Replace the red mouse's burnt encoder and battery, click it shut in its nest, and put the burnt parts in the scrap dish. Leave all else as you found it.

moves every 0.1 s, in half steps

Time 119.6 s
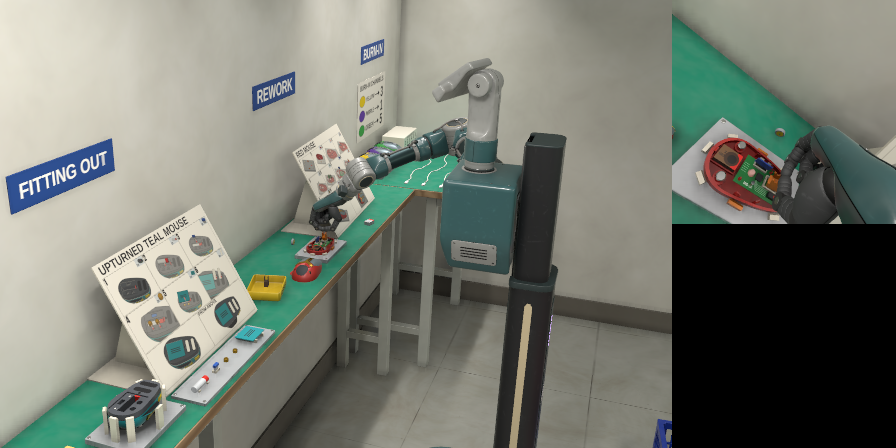C521 R497709786500600499406500534000t518541604i519552605m506544566r490540559l479540554e596637803

R504494495t499497502i499504502m500500506r500500505l500499504
Ri499504502l500499505
Rl500500504
Rt500494501i499506501m500500502r500500502l500500502
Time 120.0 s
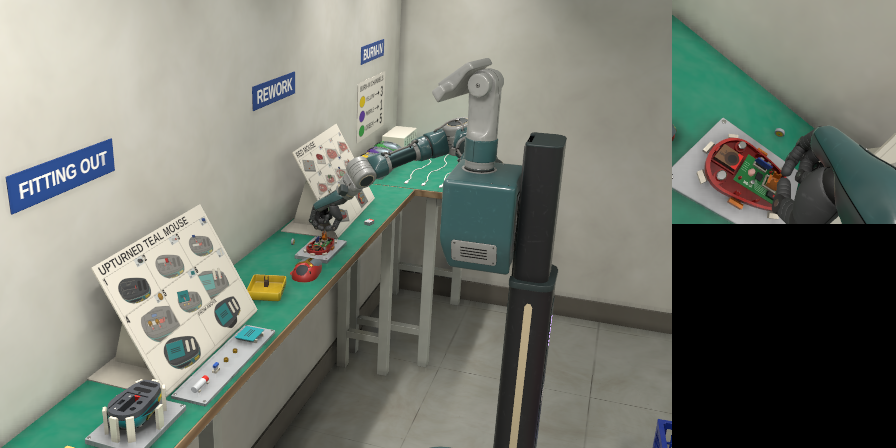C521 R497708786500600499406500534000t517538606i519556608m506543572r490540564l478539558e597636803

Rt500493500i499507500m500500502r500500502l500500502
Rt500494501m500500502
Rt500497500
R501504498l501500500
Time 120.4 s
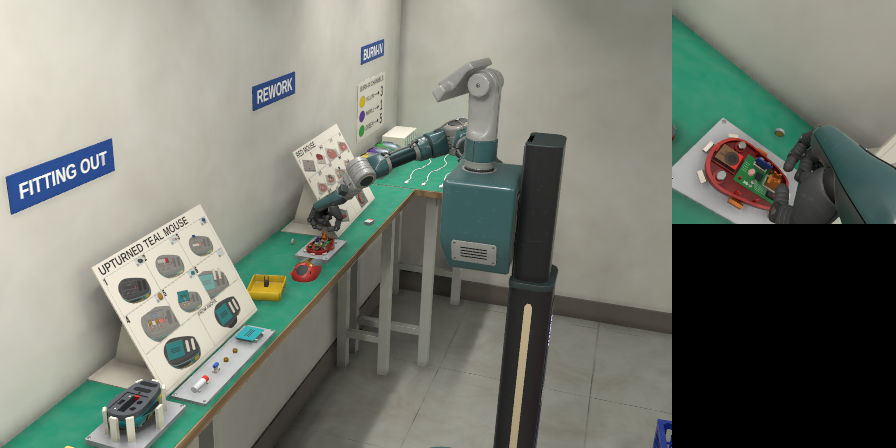C521 R497708786500600499406500534007t517531606i518563608m506543574r490540566l478539560e597636803

R501514498
R501516496
R501510496
hold
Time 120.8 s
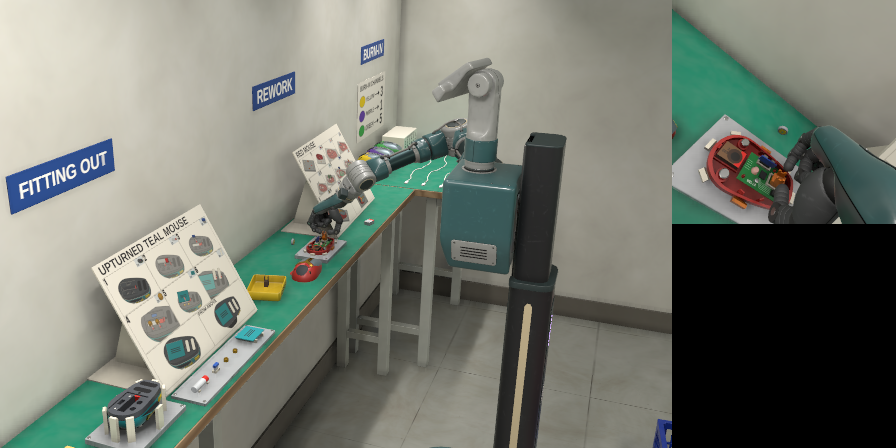C521 R497711786500600499406500534007t517531606i518563608m506543574r490540566l479539560e596637803

R501498498
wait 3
R501498498
hold
R501498498
hold
R501498498
Rt500502500i500497500
Rt500505500i500495500
hold
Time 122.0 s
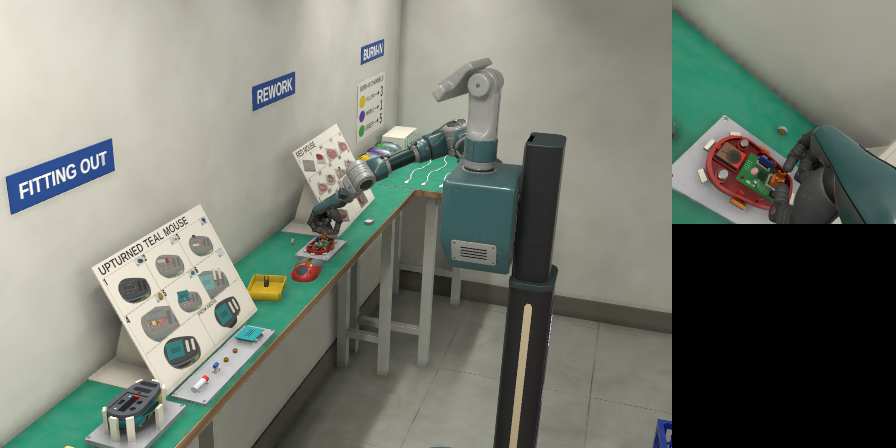C521 R497711786500600499406500534004t517533606i518561608m506543574r490540566l479539560e596637803

Ri500495500
Ri500495500
Rt500498499i500499499
Rt501501499i501498498m500500498r500500499l500500499
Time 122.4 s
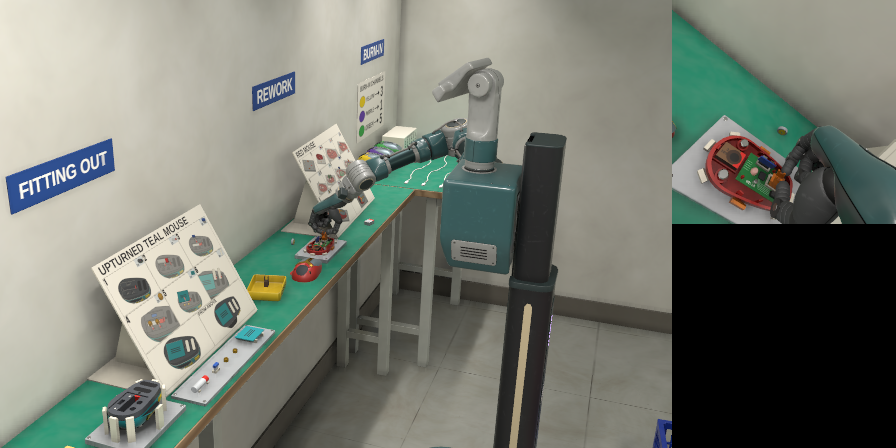C521 R497711786500600499406500534001t517534606i518557608m506543574r490540566l479539560e596637803

Rt501504497i501496497m500500497r500500497l500500497
Rm500500497l501500497
Rt501506498i501495498m500500497r500500497
Rm500500497r500500497l501501498
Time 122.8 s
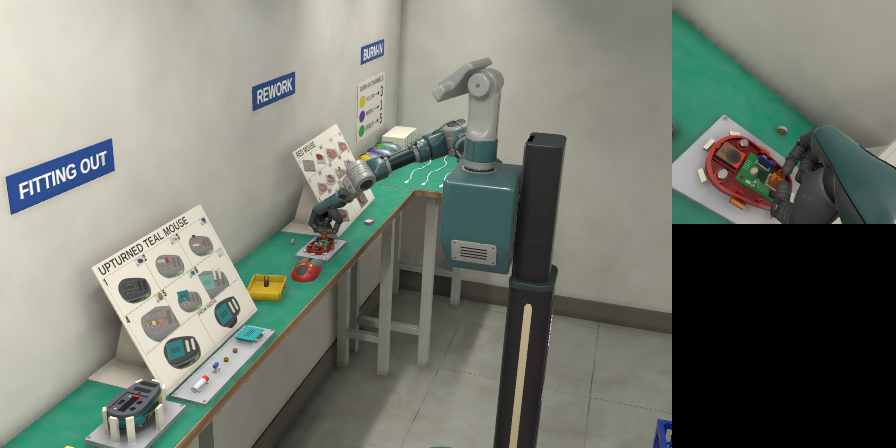C521 R497711786500600499406500534000t517535605i519557607m506544571r490540563l479539557e596637803

R501496496i501495498m500500497l500500498
R501494496i501494498m500500497r500500497l500500498
R501494498m500500497l500500498
Rm500500497r500501497l500501498
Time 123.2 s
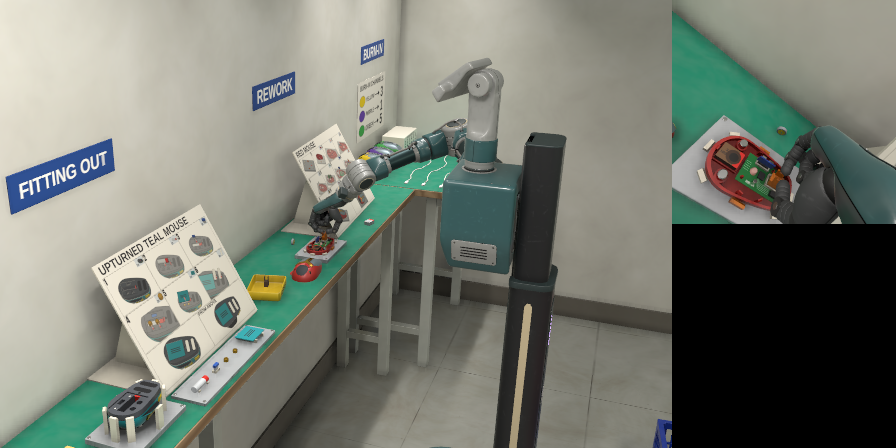C521 R497710786500600499406500534000t518536606i519557608m507544567r490540560l479540554e596637803

hold
Rt501506497m500501498l500501498
R501496498m500501498r500501498
R501486498
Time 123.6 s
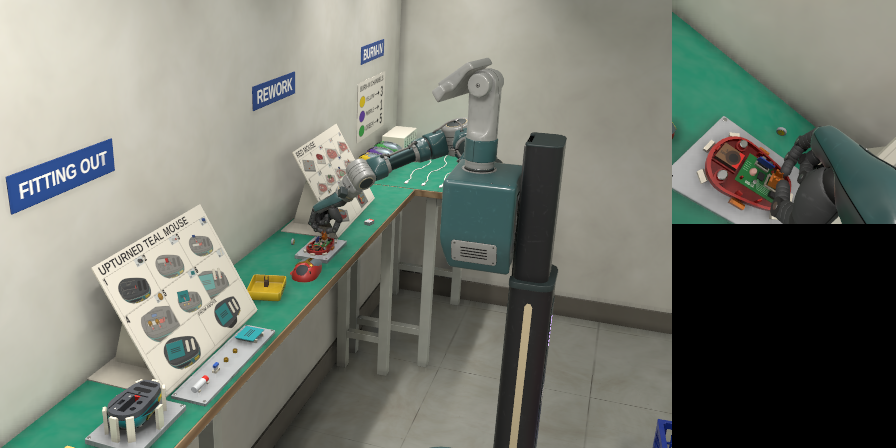C521 R497710786500600499406500534000t518536606i519556608m507544564r490541557l478541552e596637803

R503476497
R503482497r499502499l500501499
hold
R501498498
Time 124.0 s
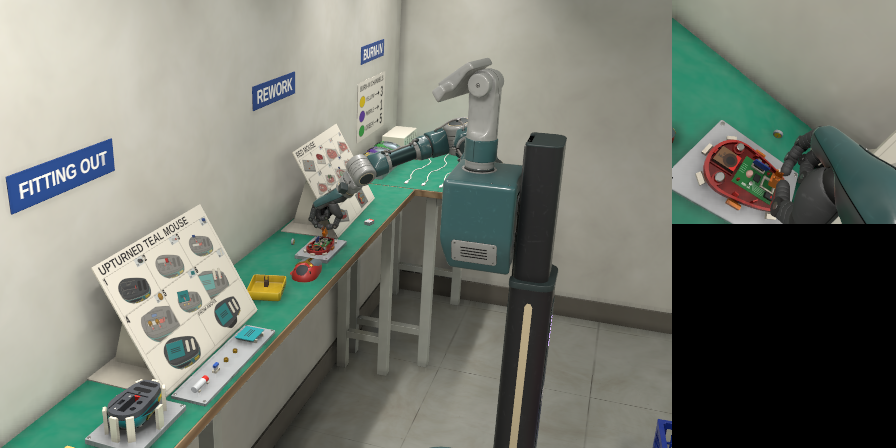C521 R497707786500600499406500534000t518536606i519556608m507545563r490543556l478542551e597636803

hold
hold
R502500499498500501500
R502500501493500504500
R502502501488500505500
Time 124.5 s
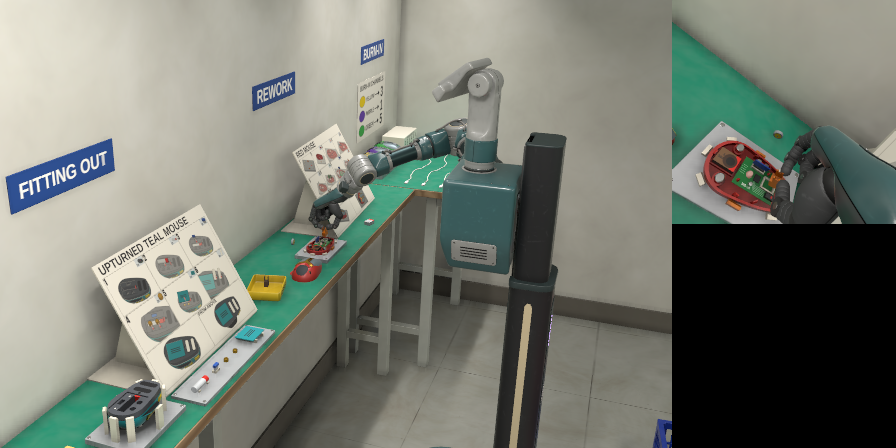C521 R497707786498600495406500534000t518536606i519556608m507545563r490543556l478542551e598637803

R502502499488500505500
R502502499491500503500
R502500501491500503500
R502502501489500503500
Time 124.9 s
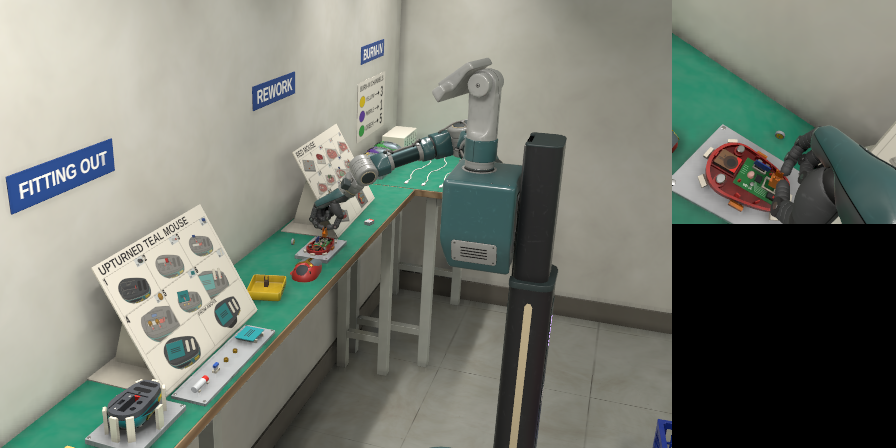C521 R497707787495599487406500534000t518536606i519556608m507545563r490543556l478542551e601638803

R502502499488500505500
R502502499490498505500e506500500
R502502499490500505500
R502502499489500503500
